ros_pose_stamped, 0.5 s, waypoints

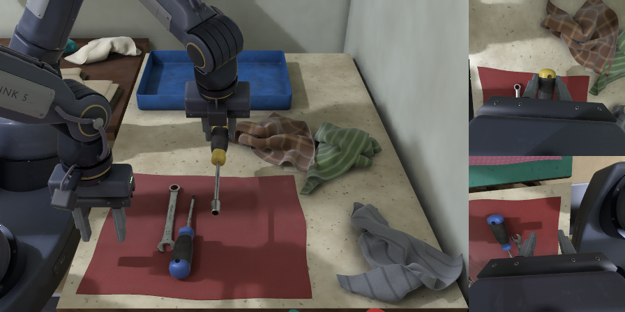R 272 -112 67, 0 0 -100, -100 -1 0, 44. L 449 111 107, 1 32 -95, 100 -1 1, 33. Base. Camera 483 -653 611, -1 81 -59, 100 1 0
right_pose: {position: {x: 0.2725, y: -0.1120, z: 0.0665}, orientation: {x: -0.710, y: 0.705, z: 0.002, w: 0.001}}
right_gripper: {position: 0.0442}
left_pose: {position: {x: 0.4490, y: 0.1106, z: 0.1068}, orientation: {x: -0.701, y: -0.695, z: -0.118, w: 0.111}}
left_gripper: {position: 0.0329}
base: {forward: 0.0000, left: 0.0000, turn_left: 0.000}

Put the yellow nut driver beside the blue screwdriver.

right_pose: {position: {x: 0.2724, y: -0.1121, z: 0.0665}, orientation: {x: -0.710, y: 0.705, z: 0.002, w: 0.001}}
left_pose: {position: {x: 0.4240, y: 0.0680, z: 0.0788}, orientation: {x: -0.699, y: -0.698, z: -0.112, w: 0.112}}
left_gripper: {position: 0.0005}
